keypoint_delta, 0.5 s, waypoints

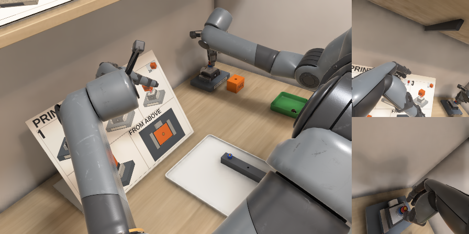R 101 589 1078, 1 100 0, 3 0 100, 23, tips 16 25 124, 25 65 125, 6 66 125, -13 40 66. L -133 375 626, 39 56 73, 86 5 -50, 96, tips 17 13 122, 29 -106 123, 6 -107 125, -18 -107 121. Base. Camera 684, -5 63 78, 100 7 0

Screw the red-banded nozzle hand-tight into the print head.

R493500499500500514499500485t504505499i500500500m500500500r500500500 L499500501 B500500500
